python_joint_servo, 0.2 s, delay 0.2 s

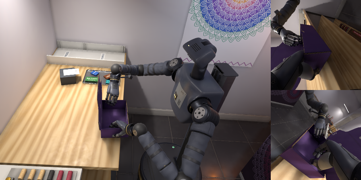R joints 47 42 -37 108 87 -75 -46, 505 -113 930, 23 16 -96, -1 99 16, 11, tips 20 35 124, 21 61 125, 4 61 125, -13 62 122, -28 64 109. L joints 36 46 -45 124 50 -56 -45, 510 101 879, 67 0 -74, 1 100 0, 5, tips 15 -40 123, 21 -59 125, 4 -60 125, -13 -61 122, -28 -60 109. Torso joints 628. Base. Camera 588 858 1834, -18 -76 -62, -98 15 9
right.servo_j([0.828, 0.728, -0.645, 1.892, 1.527, -1.308, -0.795])
right.gripper.move(0.011)
right.move_thumb(0.020, 0.035, 0.124)
right.move_index(0.021, 0.061, 0.125)
right.move_middle(0.004, 0.061, 0.125)
right.move_ring(-0.013, 0.062, 0.122)
right.move_little(-0.028, 0.064, 0.109)
left.servo_j([0.634, 0.796, -0.791, 2.167, 0.880, -0.978, -0.778])
left.gripper.move(0.005)
left.move_thumb(0.015, -0.040, 0.123)
left.move_index(0.021, -0.059, 0.125)
left.move_middle(0.004, -0.060, 0.125)
left.move_ring(-0.013, -0.061, 0.122)
left.move_little(-0.028, -0.060, 0.109)
torso.move(0.628)
base.move(0.000, 0.000, 0.000)

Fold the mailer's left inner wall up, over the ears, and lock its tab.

right.servo_j([0.893, 0.746, -0.613, 1.920, 1.541, -1.355, -0.676])
right.gripper.move(0.096)
right.move_thumb(0.027, -0.028, 0.115)
right.move_index(0.021, 0.094, 0.126)
right.move_middle(0.004, 0.094, 0.125)
right.move_ring(-0.013, 0.095, 0.121)
right.move_little(-0.028, 0.094, 0.108)
left.servo_j([0.635, 0.799, -0.790, 2.137, 0.887, -0.956, -0.804])
left.gripper.move(0.000)
left.move_thumb(0.018, -0.053, 0.117)
left.move_index(0.021, -0.049, 0.122)
left.move_middle(0.004, -0.053, 0.123)
left.move_ring(-0.012, -0.058, 0.121)
left.move_little(-0.028, -0.058, 0.109)
